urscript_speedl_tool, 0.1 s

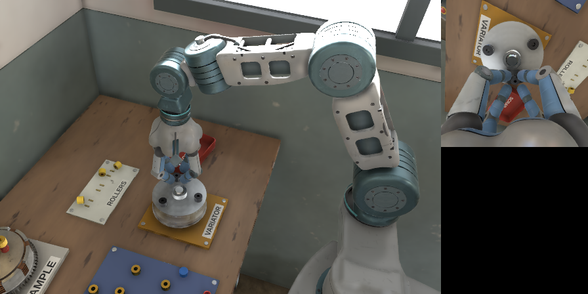R -62 670 618, 0 100 0, -76 0 65, 23, tips 0 -21 158, 21 0 158, 0 21 158, -21 0 157. Camera 764, 4 69 72, 100 -5 0

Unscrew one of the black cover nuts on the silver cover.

speedl(in_tool([0.001, 0.000, 0.000, 0.00, 0.00, 2.08]), a=5)
rq_move(218)
set_thumb([0.000, 0.000, 0.000])
set_index([0.000, 0.000, 0.000])
set_middle([0.000, 0.000, 0.000])
set_ring([0.000, 0.000, 0.000])
